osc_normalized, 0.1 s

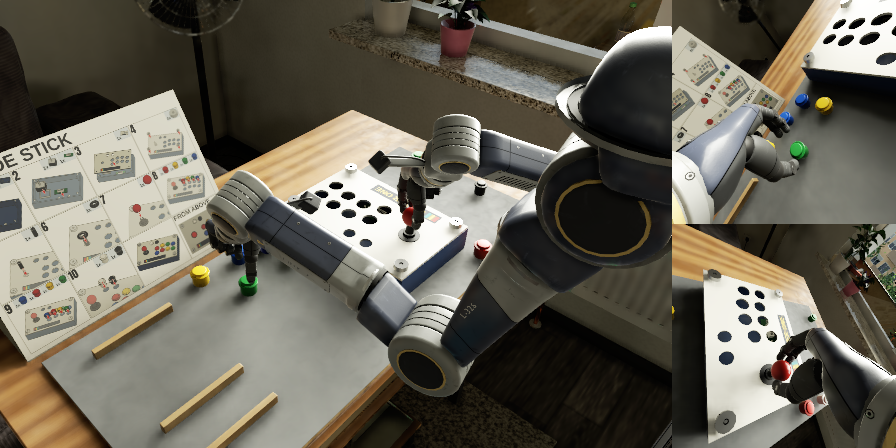R 403 -48 111, 0 0 -100, 77 -63 0, 30, tips 13 23 124, 24 68 125, 6 70 125, -10 41 56, -22 42 51. L 544 215 76, 1 0 -100, -88 47 -1, 45, tips 15 -17 124, 24 -77 125, 7 -77 125, -10 -40 66, -22 -39 59. Base. Camera -35 630 715, 53 -58 -62, -73 -68 2

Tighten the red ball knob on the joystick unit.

[0.004, 0.004, 0.005, -0.004, 0.004, 0.152, 0.16, 0.005, -0.021, -0.001, 0.000, 0.019, 0.000, -0.001, 0.019, 0.000, 0.003, -0.005, 0.014, 0.000, 0.000, 0.000, 0.000, 0.000, 0.000, 0.000, 0.000, 0.000, 0.06, 0.000, 0.000, 0.000, 0.000, 0.000, 0.000, 0.000, 0.000, 0.000, 0.000, 0.000, 0.000, 0.000, 0.000, 0.000, 0.000, 0.000, 0.000]
